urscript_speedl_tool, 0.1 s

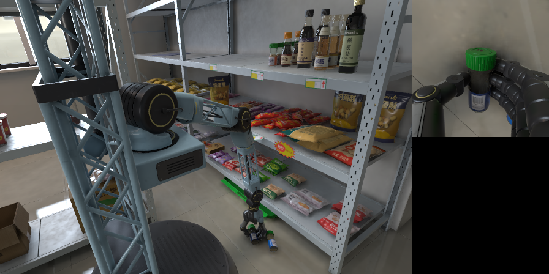R 207 1092 1018, 0 100 -7, 100 0 0, 33, tips 0 -30 176, 30 27 178, 0 26 178, -30 29 178. Camera 1119, -3 40 91, 100 7 0

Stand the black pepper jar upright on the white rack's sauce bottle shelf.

speedl(in_tool([-0.009, 0.000, -0.140, 0.00, 0.00, 0.00]), a=5)
rq_move(225)
set_thumb([0.000, 0.000, 0.000])
set_index([0.000, 0.000, 0.000])
set_middle([0.000, 0.000, 0.000])
set_ring([0.000, 0.000, 0.000])
